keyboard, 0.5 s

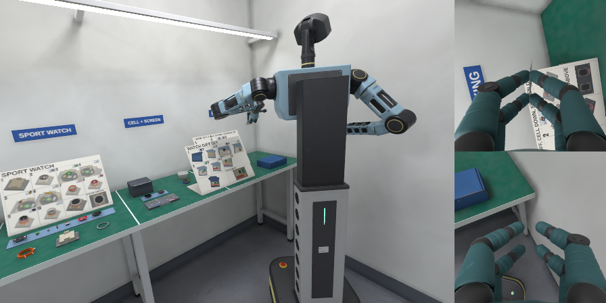R 621 355 1402, -16 65 74, 98 0 20, 14, tips 19 -15 131, 19 15 131, -19 15 131, -19 -15 131. L 167 150 1605, -16 55 82, 13 83 -54, 0, tips 19 5 130, 19 -7 131, -19 -6 130, -19 6 130. Base. Camera 506, -2 23 97, 100 8 0

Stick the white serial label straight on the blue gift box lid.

R> d1 L> d48 f53 s8 k8 q8 l6
